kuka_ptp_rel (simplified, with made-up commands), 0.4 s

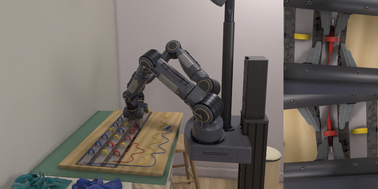R joints 26 44 25 101 -24 40 -77, 474 -171 841, 1 37 -93, 100 -2 0, 10. L joints -27 61 3 85 -2 34 -62, 475 -130 842, 0 -38 -93, -100 2 0, 41. Torso joints 508. Base. Camera 64 1595 1478, 20 -95 -25, -98 -20 -3

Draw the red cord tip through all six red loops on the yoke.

R: PTP_REL {A1 4.25, A2 -0.80, A3 0.90, A4 -0.94, A5 0.54, A6 1.97, A7 -4.22}
R: GRIP(0.7)
L: PTP_REL {A1 3.10, A2 1.74, A3 5.03, A4 -0.75, A5 1.96, A6 -3.50, A7 -2.69}
